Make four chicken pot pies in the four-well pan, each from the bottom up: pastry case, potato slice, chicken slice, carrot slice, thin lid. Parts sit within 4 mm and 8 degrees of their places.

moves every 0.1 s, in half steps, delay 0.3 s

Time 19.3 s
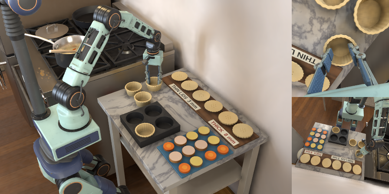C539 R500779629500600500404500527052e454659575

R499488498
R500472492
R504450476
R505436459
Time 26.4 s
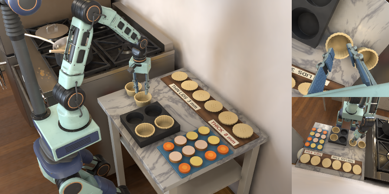C539 R484769595500600500404500527040e438639551

R504532501
R502534501
R500532500
R500526500
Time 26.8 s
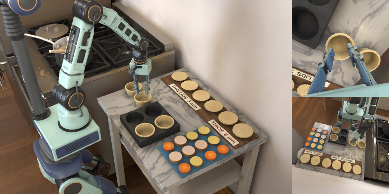C539 R485772595500600500404500527040e439640553

R499518498
R500510500502500499516
R500504500
R500500500500500500500
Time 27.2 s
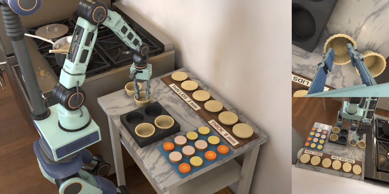C539 R485779595500600500404500527040e443643556

hold
hold
hold
R500488500
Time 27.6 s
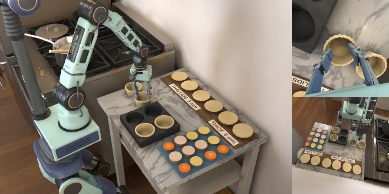C539 R485779595500600500404500527054e444643556

R500472500
R498450494
R496436486
R493446467
R488466447
